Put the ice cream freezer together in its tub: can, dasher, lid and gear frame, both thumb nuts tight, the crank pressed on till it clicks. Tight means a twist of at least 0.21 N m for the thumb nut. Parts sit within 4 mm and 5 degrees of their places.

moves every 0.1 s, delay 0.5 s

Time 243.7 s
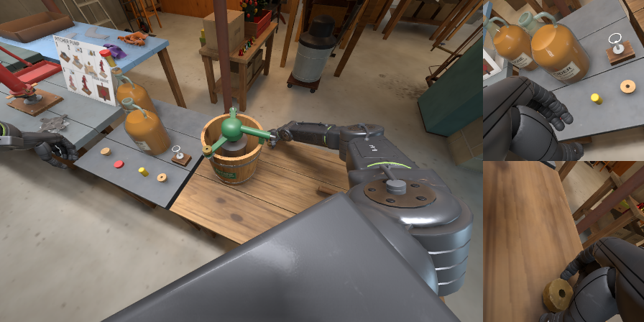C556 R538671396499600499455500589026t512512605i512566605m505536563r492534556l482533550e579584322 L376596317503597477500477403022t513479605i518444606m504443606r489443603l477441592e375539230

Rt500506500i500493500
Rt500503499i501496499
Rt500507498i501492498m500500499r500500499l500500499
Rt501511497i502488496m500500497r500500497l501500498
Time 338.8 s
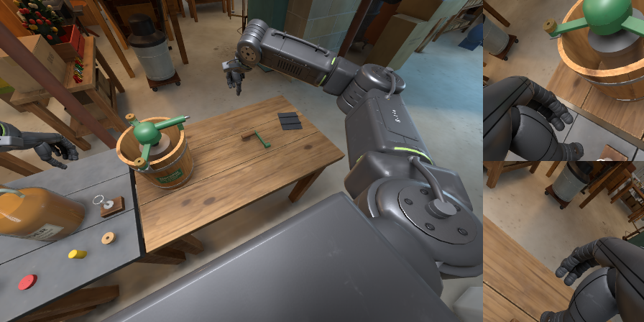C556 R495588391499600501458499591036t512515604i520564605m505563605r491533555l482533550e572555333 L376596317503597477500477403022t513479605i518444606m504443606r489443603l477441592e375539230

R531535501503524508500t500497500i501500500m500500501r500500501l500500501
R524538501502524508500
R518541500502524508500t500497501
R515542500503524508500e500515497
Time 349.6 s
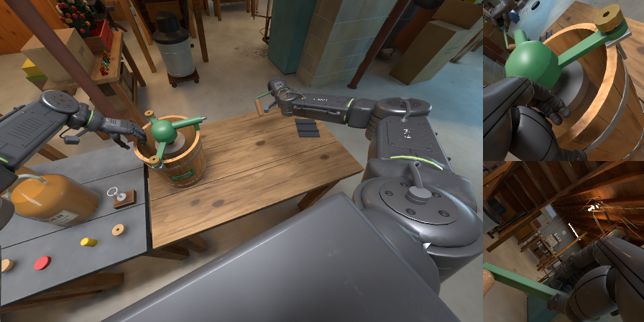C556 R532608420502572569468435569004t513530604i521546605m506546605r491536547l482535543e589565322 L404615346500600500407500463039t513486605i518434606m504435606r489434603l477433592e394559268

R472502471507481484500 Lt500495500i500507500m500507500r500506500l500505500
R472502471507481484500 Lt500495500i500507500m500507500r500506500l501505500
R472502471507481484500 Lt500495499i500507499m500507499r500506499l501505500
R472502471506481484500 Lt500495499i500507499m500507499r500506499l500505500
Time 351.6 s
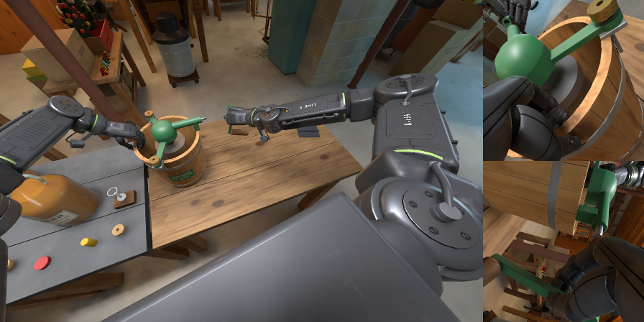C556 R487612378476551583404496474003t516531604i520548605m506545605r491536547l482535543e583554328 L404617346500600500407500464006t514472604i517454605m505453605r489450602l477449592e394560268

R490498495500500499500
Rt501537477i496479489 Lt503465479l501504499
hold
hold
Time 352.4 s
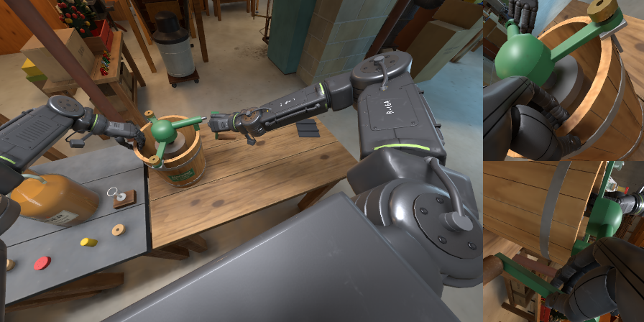C556 R475612372474551582405502468003t515531604i520548605m505545605r491536547l482535543e572549333 L404617346500600500407500464006t514472604i517453605m505453605r489449602l477448592e394560268

hold
Ri497479489
hold
hold
R499498498501498498500t499536478i497479489m499484491
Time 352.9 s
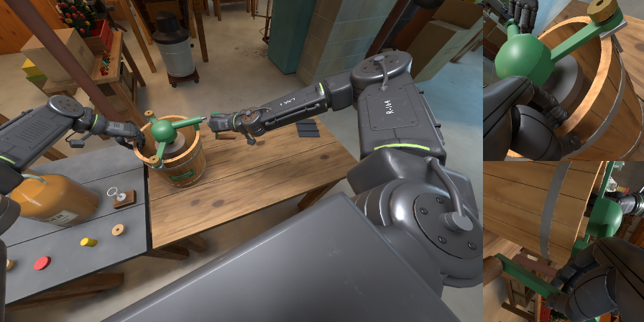C556 R475612372474551582405502468003t515531604i519548605m505545605r491536547l482535543e572549333 L404617346500600500407500464006t514472604i517453605m505453605r489449602l477448592e394560268

R499498498502496495500
R499498498502494493500
R499499498502494492500
R498499498503493491500
R499499498503493491500
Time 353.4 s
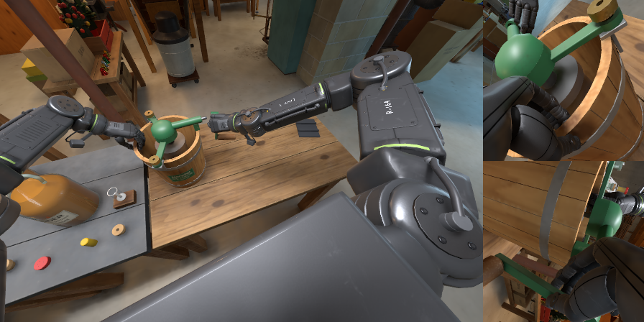C556 R475612372473551582405502468003t515531604i519548605m505545605r491536547l482535543e572549333 L404617346500600500407500464006t514472604i517453605m505453605r489449602l477448592e394560268

R499498498503493491500
R499498498502495493500
R499498498501497495500t500536478m498482489
hold
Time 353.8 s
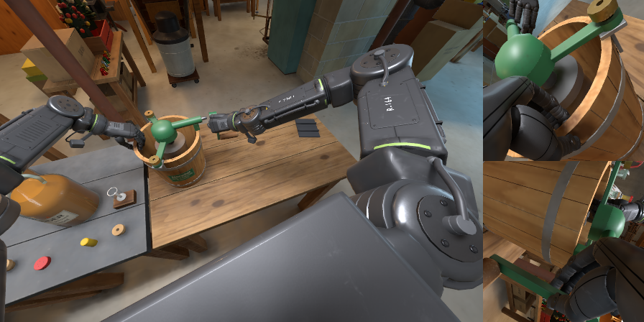C556 R475612371472551581408509463004t513531604i519548605m505546606r491536547l482535543e569544334 L404617346500600500407500464006t514472604i517453605m505453605r489449602l477448592e394560268

hold
Lt503465480i499519491r501505498l502504499
hold
hold
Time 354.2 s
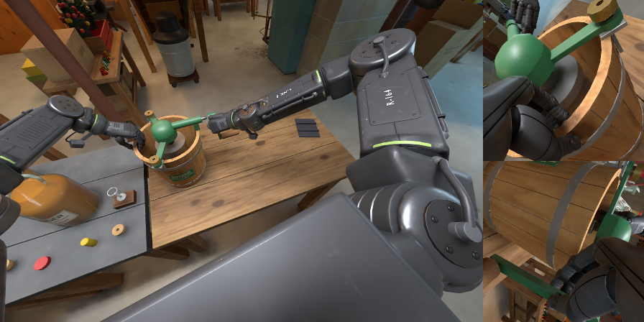C556 R475612371471551581412518457004t513531604i519548605m505546606r491536547l482535543e566540334 L404617346500600500407500464006t514472604i517453605m505453605r489449602l477448592e394560268

hold
R500498498500500502500
R501498498499500505500t499536479i496480490
R501499498498500507500
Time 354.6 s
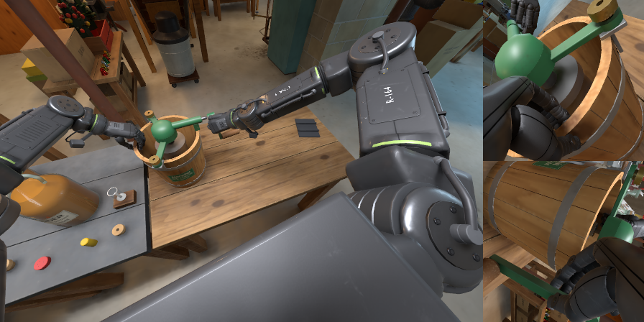C556 R475612371471552581412519456004t513531604i519547605m506546606r491536547l482535543e566539334 L404617346500600500407500464006t514471604i517453605m505452605r490449602l478448592e394560268

R502499498498500507500
R502499499i495483491
R501499499499500502500t501537478i495485492
hold
Ri494490495m497481488
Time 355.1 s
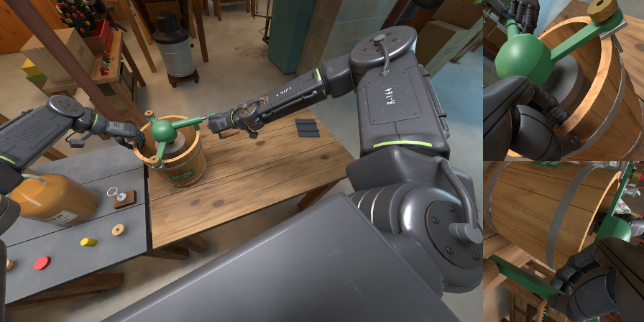C556 R475611371469551580412515456004t513530604i521547605m506546606r491536547l482535543e568542334 L404617346500600500407500464006t514471604i517453605m505452605r490449602l478448592e394560268

Rt503538478i494492496
Rt504538477i494490495
Rt505537478i495485493
hold
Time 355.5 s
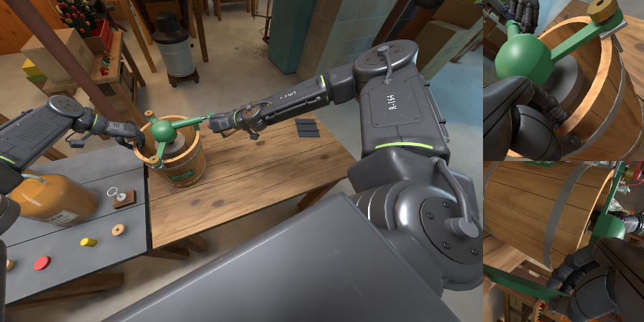C556 R475611371467551579411511456003t510529604i524543604m506546606r491536547l482535543e571545333 L404617346500600500407500464006t514471604i517453605m505452605r490449602l478448592e394560268

Lt502465480l500503499
Ri493489495
hold
Rt505537478i493487494m497480488
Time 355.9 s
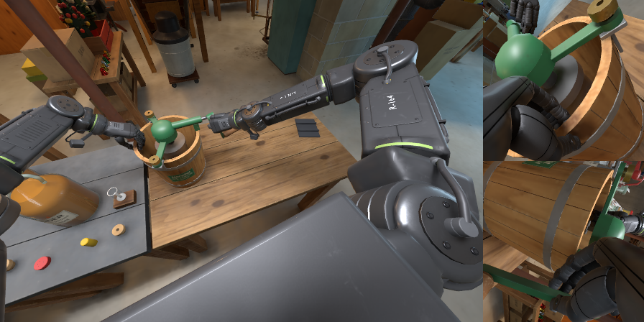C556 R475612371467551579411511456003t510530604i522545605m506547606r491536547l482535543e571545333 L404617346500600500407500464006t514471604i517453605m505452605r490449602l478448592e394560268

R500498498500501501500i495484491
R500498498499502503500i496482490
R500499498498504504500i497480489
R499499498498505506500
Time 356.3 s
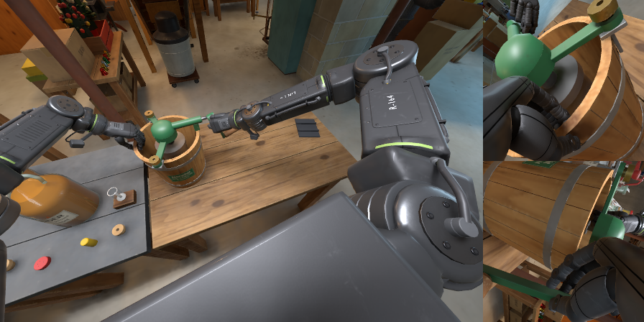C556 R475612371467551579411511456004t511530604i521546605m506547606r491536547l482535543e571545333 L404617346500600500407500464006t513471604i517453605m505452605r490449602l477448592e394560268

R499499497497506506500i496482491m498481488
R499498497497507507500
R499498497497507507500
R500498498497507507500
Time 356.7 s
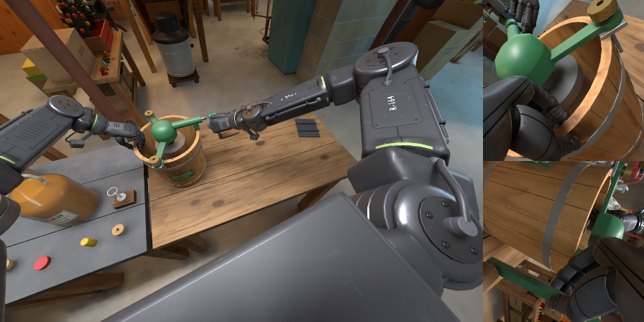C556 R475611371467551579410508457004t512530604i520547605m506546606r491536547l482535543e572546333 L404617346500600500407500464006t513471604i517453605m505452605r490449602l477448592e394560268

R500499498497507507500
R500499498498506506500i496481490
R500499498498504505500
hold
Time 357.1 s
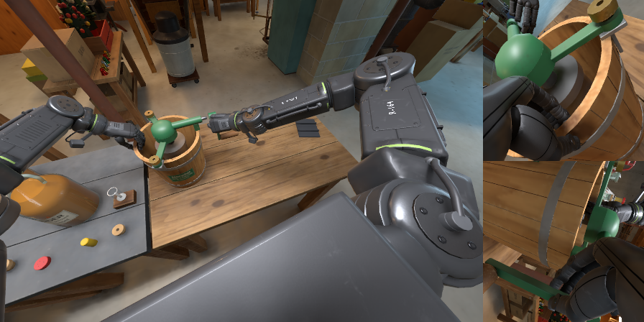C556 R475611371469552580407500464004t512530604i519547605m505546606r491536547l482535543e574550332 L404617346500600500407500464006t513471604i517453605m505452605r490449602l477448592e394560268

Ri495483491
hold
hold
Ri496481490
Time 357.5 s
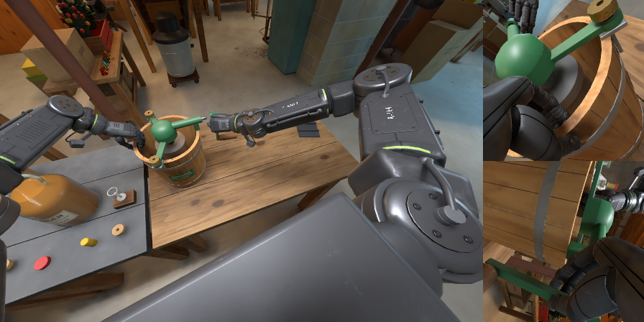C556 R475612371471552580405492470004t512530604i521546605m505546606r491536547l482535543e575554332 L404617346500600500407500464006t513471604i517453605m505452605r490449602l477448592e394560268

hold
hold
R499499498501500499500
R500499498501499497500i496482491
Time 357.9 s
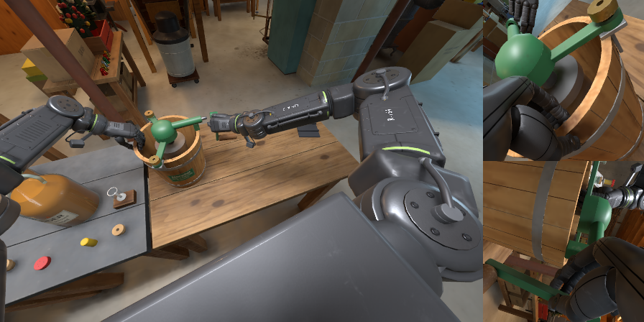C556 R475612371471553580405491471004t512530604i519547605m505546606r491536547l482535543e576555331 L404617346500600500407500464006t513471604i517453605m505452605r490449602l477448592e394560268

R500499498502497496500
R501498499502496495500
R501499499502496494500i497480489
R501499499502496494500
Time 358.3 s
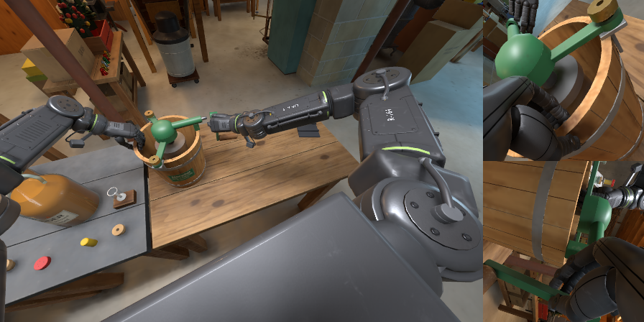C556 R475612371471552580405491471004t512530604i520546605m505546606r491536547l482535543e575555331 L404617346500600500407500464006t513471604i517453605m505452605r490449602l477448592e394560268

R501499499502496494500
R501499499502497495500i496482491
R499498499501497496500
R497499498
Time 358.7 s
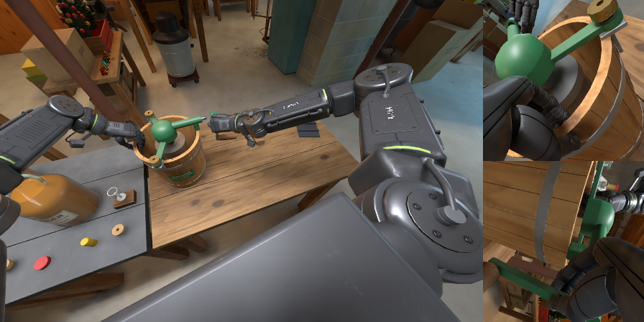C556 R475612371471552580405496468004t512530604i519547605m505546606r491536547l482535543e575553332 L404617346500600500407500464006t513471604i517453605m505452605r490449602l477448592e394560268

R494499496
R493499496
R492498495 Li499518491l502504499
R493498496
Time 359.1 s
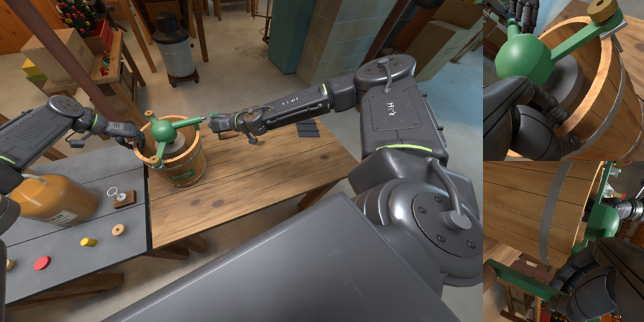C556 R476612371470553580407502464004t512530604i520547605m505546606r491536547l482535543e574549332 L404617346500600500407500464006t513471604i517453605m505452605r490449602l477448592e394560268

R493499496
R493499496
R492499495
R492499495 Ll500503499
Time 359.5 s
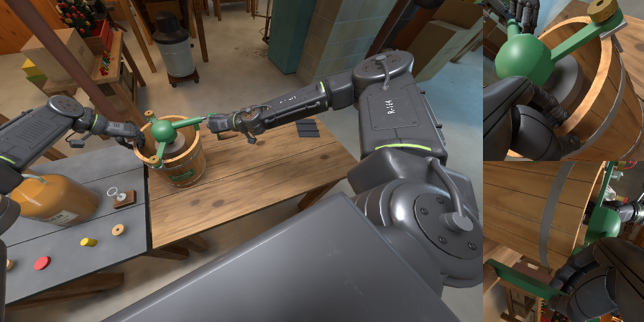C556 R474612370470553579407503463004t512530604i520547605m505546606r491536547l482535543e572549333 L404617346500600500407500464006t513471604i517453605m505452605r490449602l477448592e394560268

R492499495
R493499496
R493498496
R493498496
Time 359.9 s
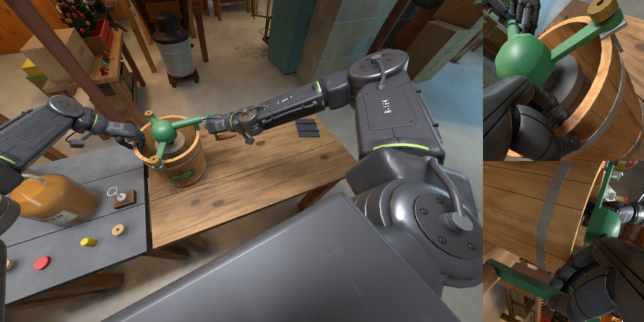C556 R472612369470553579407503463004t512530604i520547605m505546606r491536547l482535543e570549334 L404617346500600500407500464006t513471604i518453605m505452605r490449602l478448592e394560268

R494498496
hold
L499499498
hold
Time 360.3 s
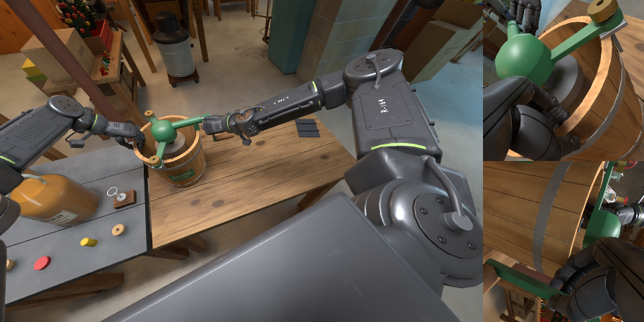C556 R469612368470553579407503463004t512530604i520547605m505546606r491536547l482535543e568549335 L404617346500600500407500464006t513471604i518453605m505452605r490449602l478448591e394560268

hold
R499499498t502529486i497486493m499486492
Rt500511497i499495498m500495498
Rt500499500i499501500m500501500
